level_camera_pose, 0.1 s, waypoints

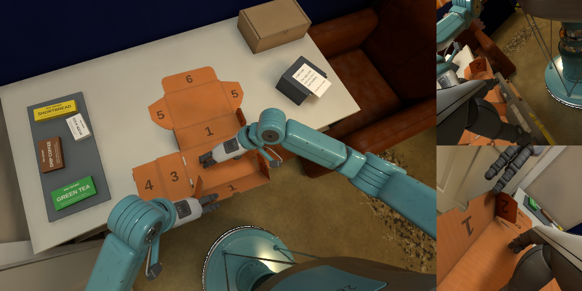R 66 689 182, -3 100 2, -97 -2 -25, 94, tips 15 -8 124, 21 102 125, 4 101 125. L -48 614 9, -24 97 -11, -87 -26 -42, 96, tips 23 -17 127, 28 -144 96, 4 -153 102. Base. Camera 1454, 8 95 32, 100 -8 0
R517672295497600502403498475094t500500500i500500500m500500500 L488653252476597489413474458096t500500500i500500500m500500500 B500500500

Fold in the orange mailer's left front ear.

R518676295500600502403501475077t499511502m501486502 L492653243479597485422474443096t499504501i499498498
